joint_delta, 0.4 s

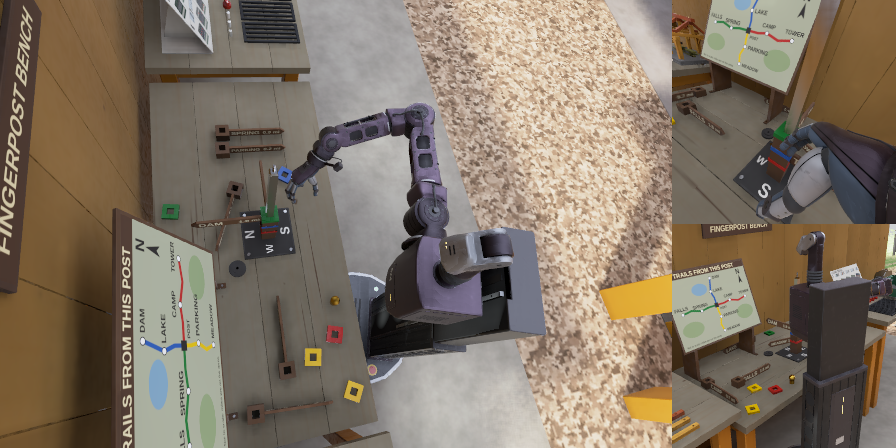R joints 92 92 -110 112 120 -42 -17, 380 -289 225, -22 40 -89, 90 44 -2, 63, tips 12 1 105, 20 77 105, 6 77 105, -8 34 55, -18 33 50. Torso joints 660. Base. Camera 448 236 1303, -15 -38 -91, -98 -9 20

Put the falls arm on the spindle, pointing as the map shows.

R498496498489510500489501t500500500i500499500m500500500r501500500l500500499 B428523565
